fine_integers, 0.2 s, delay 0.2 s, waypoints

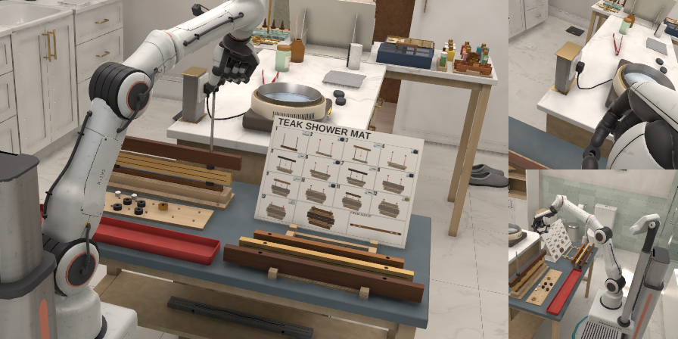R 701 -88 340, -7 31 -95, 100 1 -7, 7, tips 26 46 154, 25 84 157, 9 64 89, -14 61 79, -31 60 72. Base. Camera -881 -625 856, 88 23 -41, 28 -96 7
70146,-8753,34019,-20186,-20182,-2459,652,2580,4634,15426,2522,8420,15712,931,6411,8937,-1427,6119,7932,-3128,5993,7225,0,0,0

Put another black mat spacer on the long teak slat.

70104,-8676,33075,-20177,-20188,-2450,0,2653,5329,15125,2620,7825,15416,932,6354,8968,-1415,6047,7946,-3042,5941,7267,-17,6,-1
